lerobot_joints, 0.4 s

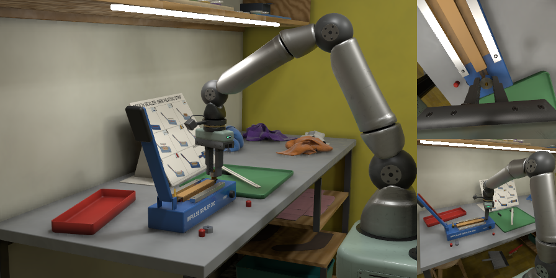R joints -3 20 1 104 0 57 -66, 525 30 93, 0 0 -100, 94 -35 0, 23. Torso joints 387. Camera -116 1472 452, 41 -90 -17, -91 -42 1
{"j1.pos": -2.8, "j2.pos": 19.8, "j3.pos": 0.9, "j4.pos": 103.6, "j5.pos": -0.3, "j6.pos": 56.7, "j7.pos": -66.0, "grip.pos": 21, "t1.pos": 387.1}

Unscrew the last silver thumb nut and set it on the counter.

{"j1.pos": 4.1, "j2.pos": 19.9, "j3.pos": 9.4, "j4.pos": 103.4, "j5.pos": -3.7, "j6.pos": 57.0, "j7.pos": -111.6, "grip.pos": 0, "t1.pos": 387.1}
